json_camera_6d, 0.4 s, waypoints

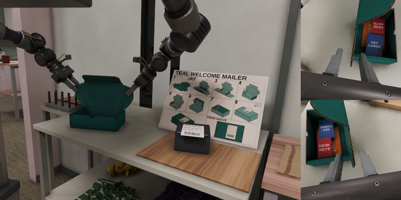R -98 -41 1045, -67 61 42, 19 -41 89, 34. L -366 -60 1094, 69 71 18, -19 41 -89, 34. Base. Camera 350, 3 -98 -22
{"right": {"position": [-0.098, -0.041, 1.045], "rotation": [-0.718, -0.677, -0.159, 0.189, -0.410, 0.892], "gripper": 0.034}, "left": {"position": [-0.366, -0.060, 1.094], "rotation": [0.703, -0.579, -0.412, -0.189, 0.406, -0.894], "gripper": 0.034}, "base": [0.000, 0.000, 0.000]}

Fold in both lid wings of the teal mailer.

{"right": {"position": [-0.097, -0.041, 1.046], "rotation": [-0.718, -0.678, -0.159, 0.189, -0.410, 0.892], "gripper": 0.000}, "left": {"position": [-0.366, -0.060, 1.094], "rotation": [0.703, -0.579, -0.412, -0.189, 0.406, -0.894], "gripper": 0.000}, "base": [0.000, 0.000, 0.001]}
